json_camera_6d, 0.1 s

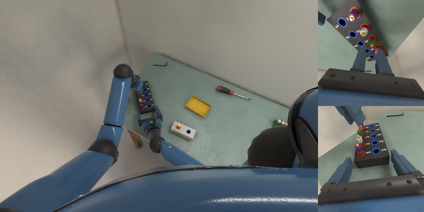R -60 29 856, -24 -63 74, 97 -23 12, 94. L -115 -86 853, 13 22 97, -91 -37 21, 26. Camera 803, 0 -48 -87
{"right": {"position": [-0.060, 0.029, 0.856], "rotation": [-0.089, -0.741, -0.665, 0.966, -0.226, 0.123], "gripper": 0.094}, "left": {"position": [-0.115, -0.086, 0.853], "rotation": [-0.402, 0.904, -0.146, -0.906, -0.370, 0.207], "gripper": 0.026}}

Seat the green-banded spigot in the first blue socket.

{"right": {"position": [-0.061, 0.029, 0.868], "rotation": [-0.089, -0.742, -0.664, 0.966, -0.226, 0.124], "gripper": 0.094}, "left": {"position": [-0.115, -0.083, 0.858], "rotation": [-0.402, 0.904, -0.146, -0.906, -0.370, 0.207], "gripper": 0.027}}
